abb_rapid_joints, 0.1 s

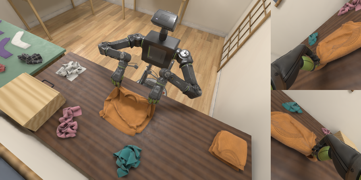R joints 86 40 -70 116 -129 93 -111, 514 -128 125, 16 0 -99, 99 0 16, 0, tips 16 38 124, 22 51 126, 4 48 124, -13 47 121, -27 49 110. L joints 72 37 -52 117 44 -101 57, 516 145 127, 16 1 -99, -99 1 -16, 0, tips 16 -38 124, 22 -51 126, 7 -50 126, -12 -47 122, -28 -49 110. Torso joints 245. Base. Camera 955 217 886, -51 -23 -83, -48 88 5
T_ROB_R: MoveAbsJ [86.5,40.2,-69.8,116.4,-128.9,92.6,-111.4], vmax, fine, tool0;
T_ROB_R: g_MoveTo 0.0;
T_ROB_R: Set_thumb [15.6,38.1,124.5];
T_ROB_R: Set_index [21.6,51.5,126.0];
T_ROB_R: Set_middle [3.7,48.3,124.4];
T_ROB_R: Set_ring [-12.5,46.8,121.5];
T_ROB_R: Set_little [-27.2,49.3,109.6];
T_ROB_L: MoveAbsJ [72.3,37.2,-51.8,116.9,43.7,-100.5,57.1], vmax, fine, tool0;
T_ROB_L: g_MoveTo 0.0;
T_ROB_L: Set_thumb [15.5,-38.0,124.4];
T_ROB_L: Set_index [21.7,-51.1,125.9];
T_ROB_L: Set_middle [6.5,-49.8,125.7];
T_ROB_L: Set_ring [-12.5,-46.7,122.0];
T_ROB_L: Set_little [-28.0,-49.4,109.6];
Set_torso [244.7];
Set_base [0.0,0.0,0.0];

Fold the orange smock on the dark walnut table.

T_ROB_R: MoveAbsJ [84.7,41.3,-70.4,119.9,-128.2,93.8,-109.0], vmax, fine, tool0;
T_ROB_R: Set_thumb [21.6,80.5,99.2];
T_ROB_R: Set_index [18.2,25.7,112.7];
T_ROB_R: Set_middle [5.1,39.1,118.9];
T_ROB_R: Set_ring [-12.5,46.8,121.3];
T_ROB_R: Set_little [-27.1,49.3,109.6];
T_ROB_L: MoveAbsJ [69.7,38.4,-51.8,120.4,44.5,-101.9,59.2], vmax, fine, tool0;
T_ROB_L: Set_thumb [21.0,-79.4,99.8];
T_ROB_L: Set_index [17.9,-25.8,112.5];
T_ROB_L: Set_middle [4.9,-37.8,118.6];
T_ROB_L: Set_ring [-12.5,-47.5,122.0];
Set_base [0.0,-0.1,0.0];
